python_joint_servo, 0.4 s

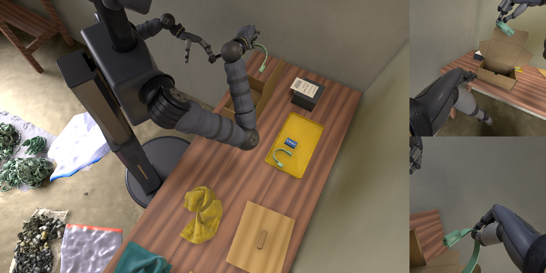R joints 44 27 -36 133 27 -81 -8, 523 -67 1129, 68 -6 -73, 44 83 34, 0, tips 15 37 124, 17 50 125, 7 44 67, -10 41 60, -22 40 54. L joints -9 39 -1 124 85 -60 6, 383 142 949, -20 -72 -66, -91 39 -14, 96, tips 15 12 123, 21 -106 124, 4 -106 125, -13 -107 122, -28 -105 102. Torso joints 735. Base. Camera -61 -675 1915, 22 40 -89, 85 -53 -3
right.servo_j([0.762, 0.469, -0.623, 2.318, 0.467, -1.413, -0.131])
right.gripper.move(0.000)
right.move_thumb(0.015, 0.037, 0.124)
right.move_index(0.017, 0.050, 0.125)
right.move_middle(0.007, 0.044, 0.067)
right.move_ring(-0.010, 0.041, 0.060)
right.move_little(-0.022, 0.040, 0.054)
left.servo_j([-0.162, 0.674, -0.012, 2.157, 1.482, -1.044, 0.107])
left.gripper.move(0.096)
left.move_thumb(0.015, 0.012, 0.123)
left.move_index(0.021, -0.106, 0.124)
left.move_middle(0.004, -0.106, 0.125)
left.move_ring(-0.013, -0.107, 0.122)
left.move_little(-0.028, -0.105, 0.102)
torso.move(0.735)
base.move(0.000, 0.000, 0.000)

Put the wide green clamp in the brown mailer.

right.servo_j([0.555, 0.470, -0.687, 2.301, 0.177, -1.446, 0.044])
right.move_thumb(0.016, 0.045, 0.122)
right.move_index(0.017, 0.049, 0.124)
right.move_middle(0.007, 0.044, 0.066)
right.move_ring(-0.010, 0.042, 0.058)
left.servo_j([-0.162, 0.674, -0.012, 2.156, 1.482, -1.044, 0.106])
